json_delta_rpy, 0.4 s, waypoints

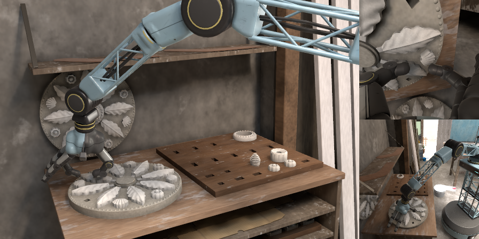R 992 182 59, 26 -10 -96, 70 70 12, 36, tips 0 -31 158, 30 119 162, 0 28 160, -30 119 161. Base. Camera 36 867 541, 61 -75 -27, -78 -62 -5

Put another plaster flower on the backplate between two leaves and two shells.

{"arm": {"position": {"x": -95.4, "y": -103.0, "z": 16.3}, "rotation": {"roll": -0.2, "pitch": 0.9, "yaw": 9.0}, "grip": 0.26, "thumb": {"thumb_x": 0.0, "thumb_y": -1.6, "thumb_z": 0.1}, "index": {"index_x": 0.0, "index_y": 5.4, "index_z": -4.7}, "middle": {"middle_x": 0.0, "middle_y": 1.8, "middle_z": 0.0}, "ring": {"ring_x": 0.0, "ring_y": 6.3, "ring_z": -5.1}}, "base": {"forward": 0.1, "left": 0.0, "turn_left": 0.0}}
